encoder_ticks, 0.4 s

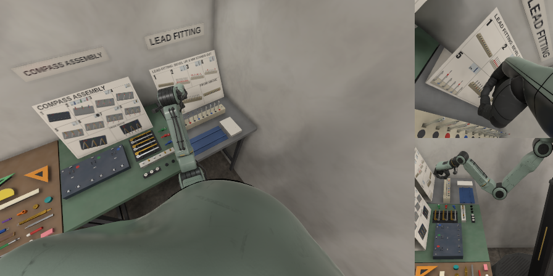R joints -33 28 106 -17 -85 -8, 665 304 951, 32 -18 -93, 85 49 20, 0, tips 21 49 129, 26 60 130, 8 53 85, -13 49 75. Torso joints 564. Base. Head 14 56. Camera 99 18 1532, 54 14 -83, 25 -97 0
1672,2364,3259,1852,1079,1961,0,21,49,129,26,60,130,8,53,85,-13,49,75,564,0,0,2048,2211,2687

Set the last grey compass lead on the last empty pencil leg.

1697,2312,3317,1959,1141,1783,0,23,53,127,26,57,129,8,53,85,-13,49,75,564,0,0,2048,2211,2687
